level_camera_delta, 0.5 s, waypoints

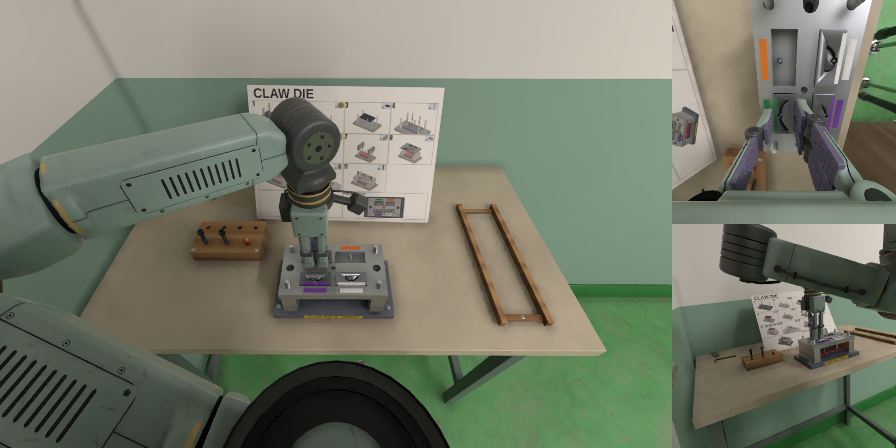R -37 445 319, 1 100 0, -1 0 -100, 26. Base. Head 0 49. Camera 545, 0 76 66, 100 0 0

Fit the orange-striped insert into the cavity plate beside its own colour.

R500501500500500500515 B500500500
